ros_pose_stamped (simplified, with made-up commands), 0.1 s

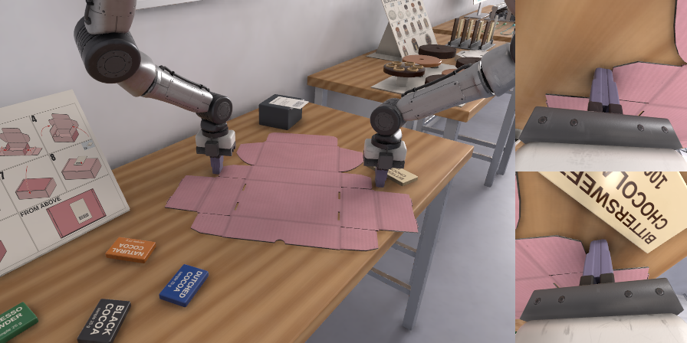R 130 -257 812, 0 0 -100, -46 -89 0, 0. L 331 123 812, 0 0 -100, -47 -89 0, 0. Base. Camera -633 305 1351, 83 -25 -49, -30 -95 -1
right_pose: {position: {x: 0.1302, y: -0.2567, z: 0.8123}, orientation: {x: -0.971, y: 0.239, z: -0.001, w: 0.000}}
right_gripper: {position: 0.0000}
left_pose: {position: {x: 0.3308, y: 0.1234, z: 0.8120}, orientation: {x: -0.971, y: 0.240, z: 0.000, w: 0.000}}
left_gripper: {position: 0.0000}
base: {forward: 0.0000, left: 0.0000, turn_left: 0.000}

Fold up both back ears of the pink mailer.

right_pose: {position: {x: 0.1316, y: -0.2550, z: 0.8122}, orientation: {x: -0.971, y: 0.239, z: -0.001, w: 0.000}}
left_pose: {position: {x: 0.3304, y: 0.1215, z: 0.8120}, orientation: {x: -0.971, y: 0.240, z: 0.001, w: 0.000}}
left_gripper: {position: 0.0011}
base: {forward: 0.0001, left: -0.0001, turn_left: 0.000}
